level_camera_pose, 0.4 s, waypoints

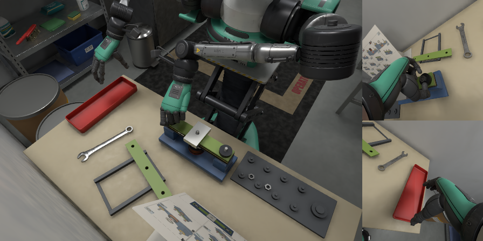R -276 586 669, 1 100 -1, -74 0 -67, 96, tips 15 -12 123, 21 106 124, 4 106 125, -13 107 122, -28 104 102. L -45 586 444, 1 100 0, 43 0 91, 18, tips 18 -24 107, 17 -69 108, 7 -44 68, -10 -41 61, -22 -40 56. Base. Camera 1542, -2 80 60, 100 3 0
R431647417501600499426500433096t500500500i500500500m500500500r500500500l500500500 L489647361501600500543500591018t500500500i500500500m500500500r500500500l500500500 B500500500

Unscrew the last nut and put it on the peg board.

R431647417501600499426501433096 L489647361501600501596499527016t500499499i500501500m500500506r500500504l500500503
